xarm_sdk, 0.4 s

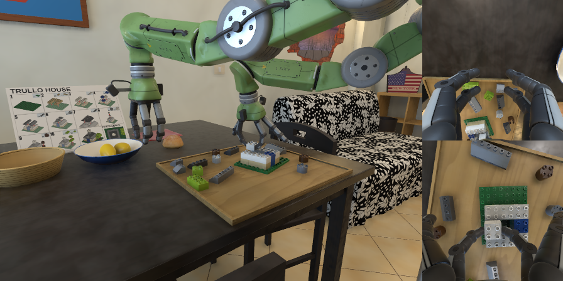R 454 -38 80, 4 -26 -96, -97 -26 2, 126, tips 18 -98 131, 18 104 128, -18 22 147, -18 -22 146. L 481 332 151, 0 0 -100, 100 1 0, 45, tips 18 30 147, 18 -30 147, -18 -31 146, -18 30 147. Base. Camera -137 541 303, 80 -54 -26, -56 -83 -1
right.set_servo_cartesian([453.6, -37.9, 80.2, 178.5, -15.3, -74.7])
right.set_gripper_position(850)
right.move_thumb(18.3, -98.1, 131.0)
right.move_index(18.4, 103.6, 128.2)
right.move_middle(-18.4, 21.9, 146.9)
right.move_ring(-18.4, -21.5, 146.3)
left.set_servo_cartesian([480.9, 331.6, 150.8, 179.9, 0.2, 90.6])
left.set_gripper_position(302)
left.move_thumb(18.5, 30.4, 146.7)
left.move_index(18.4, -30.4, 146.8)
left.move_middle(-18.4, -30.5, 146.2)
left.move_ring(-18.4, 30.2, 146.7)
base.move(0.0, 0.0, 0.0)

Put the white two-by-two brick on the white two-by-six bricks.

right.set_servo_cartesian([453.5, -37.2, 75.5, 178.3, -16.9, -74.6])
right.move_thumb(18.3, -97.8, 131.4)
right.move_index(18.4, 103.1, 128.0)
right.move_middle(-18.4, 14.4, 145.3)
right.move_ring(-18.4, -13.9, 144.0)
left.set_servo_cartesian([481.0, 331.9, 150.6, 179.9, 0.2, 90.6])
left.set_gripper_position(305)
left.move_thumb(18.5, 30.1, 146.4)
left.move_index(18.4, -30.0, 146.4)
left.move_middle(-18.4, -31.1, 146.6)
left.move_ring(-18.4, 30.1, 146.1)
base.move(0.0, -0.1, 0.0)
